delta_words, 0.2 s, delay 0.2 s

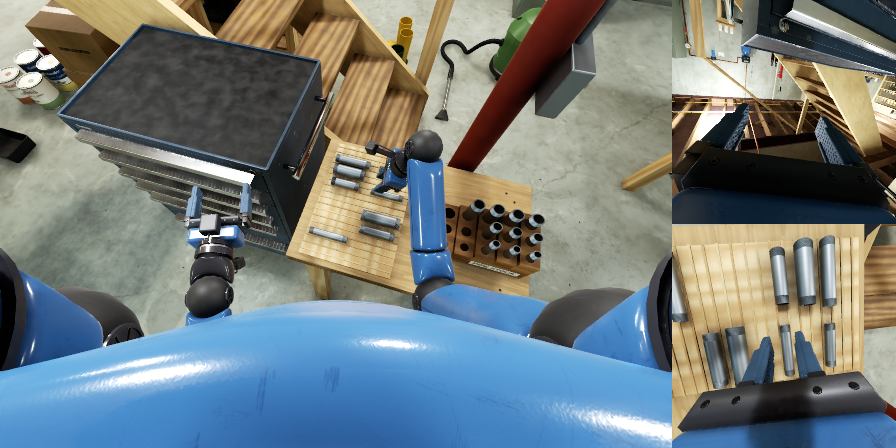R 129 688 437, -25 94 21, 22 -16 96, 31. L -244 523 308, -9 5 99, -100 0 -9, 94. Base. Head 0 66. Camera 1601, 0 91 41, 100 0 0

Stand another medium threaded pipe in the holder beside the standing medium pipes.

R left 59 down 16 away 27 tipnear 1 cw 1 tipleft 23 L right 0 B500500500
